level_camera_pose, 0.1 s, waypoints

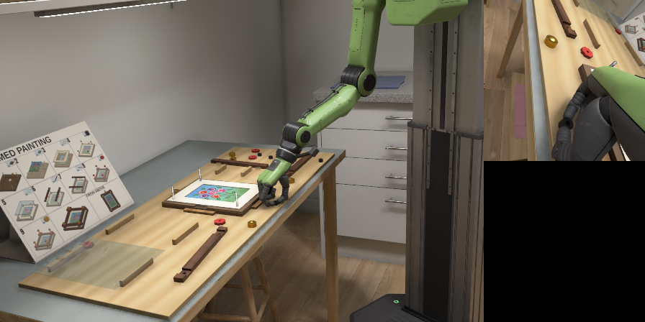R 51 640 1565, 0 100 0, -84 0 -54, 4, tips 17 33 106, 18 59 107, 6 44 72, -10 41 64. Base. Camera 648, -2 30 95, 100 7 0
R513660641500600500416500446004t500500500i500500500m500500500r500500500 B500500500

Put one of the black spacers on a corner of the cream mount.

R507648639500600500416500446000t501503499i501496499m500500495r500500495
